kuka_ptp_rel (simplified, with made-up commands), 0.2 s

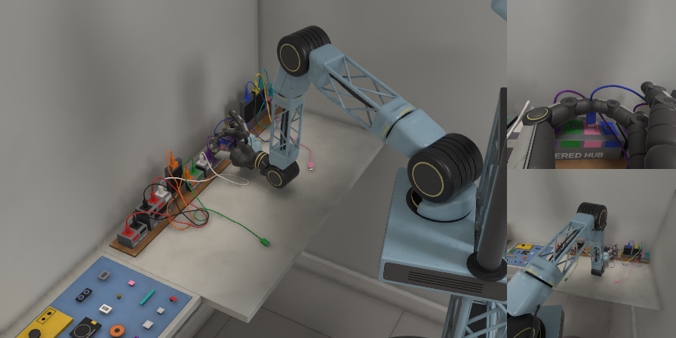R joints 33 71 1 105 -10 -90 81, 786 -413 916, 92 -39 7, -40 -90 15, 0, tips 0 -11 159, 30 94 177, 0 8 161, -30 96 176. Torso joints 590. Base. Camera 122 1434 2290, 22 -76 -61, -96 -27 -2

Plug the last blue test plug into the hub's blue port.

PTP_REL {A1 0.53, A2 0.08, A3 0.05, A4 0.36, A5 0.15, A6 -0.57, A7 0.21}
SET_thumb({thumb_x 0.0, thumb_y -3.9, thumb_z 4.0})
SET_index({index_x 0.0, index_y -2.9, index_z 0.9})
SET_middle({middle_x 0.0, middle_y 5.1, middle_z 7.0})
SET_ring({ring_x 0.0, ring_y -2.1, ring_z 0.1})
